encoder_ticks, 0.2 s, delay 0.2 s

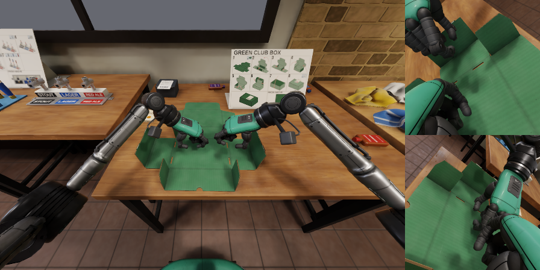R joints 51 43 -33 112 82 -77 -33, 485 -95 86, 6 9 -99, 20 97 10, 18, tips 17 24 107, 17 70 108, 6 43 75, -10 40 66, -21 39 60. L joints 56 24 -38 95 72 -87 -42, 514 36 42, 1 1 -100, -5 100 0, 18, tips 17 -23 107, 17 -69 108, 6 -44 75, -10 -40 66, -22 -39 60. Torso joints 174. Base. Head 0 32. Camera 183 -1 440, 71 0 -70, 0 -100 0
2625,2538,1669,3325,2979,1167,1678,18,17,24,107,17,70,108,6,43,75,-10,40,66,-21,39,60,2682,2326,1614,3128,2866,1058,1574,18,17,-23,107,17,-69,108,6,-44,75,-10,-40,66,-22,-39,60,174,0,0,2048,2047,2416

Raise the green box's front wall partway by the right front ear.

2487,2696,1723,3582,2909,1244,1664,18,17,24,107,17,70,108,6,43,75,-10,40,66,-21,38,59,2683,2325,1613,3127,2868,1056,1569,18,17,-24,106,17,-69,108,6,-43,75,-10,-40,66,-21,-39,60,174,0,0,2048,2047,2416
